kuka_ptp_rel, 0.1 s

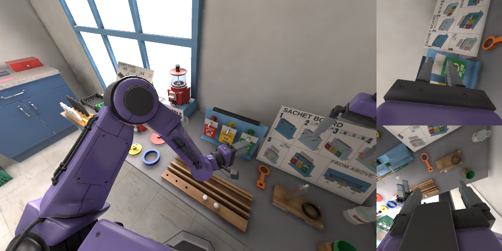R joints 156 52 48 97 82 126 -164, 451 -300 345, 0 0 -100, -46 -89 0, 94. L joints 128 -4 34 117 -44 80 58, 508 -103 174, 69 -72 1, -9 -10 -99, 34. Torso joints 691. Base. Camera 129 25 608, 69 22 -69, 30 -95 0

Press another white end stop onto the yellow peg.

L: PTP_REL {A1 -1.45, A2 1.38, A3 3.18, A4 1.04, A5 3.79, A6 2.37, A7 1.72}
